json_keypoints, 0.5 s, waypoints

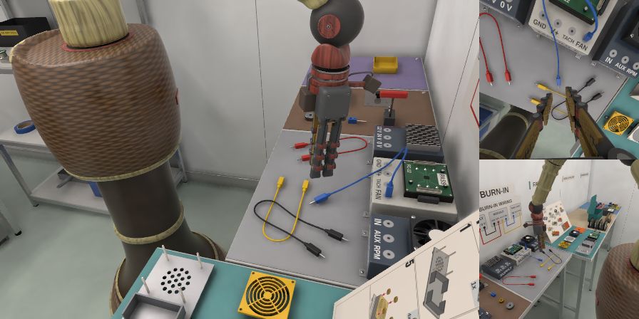R 515 -381 113, -7 0 -100, 8 -100 0, 29. Base. Camera 350 -933 541, 1 81 -58, 99 -8 -10
{"arm": {"points": [523.3, -380.7, 232.7, 512.8, -356.4, 113.1, 516.6, -405.2, 112.9]}, "base": [0.0, 0.0, 0.000]}

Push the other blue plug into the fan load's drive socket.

{"arm": {"points": [547.1, -378.0, 158.2, 536.7, -353.7, 38.6, 540.4, -402.6, 38.4]}, "base": [0.2, -0.1, 0.000]}
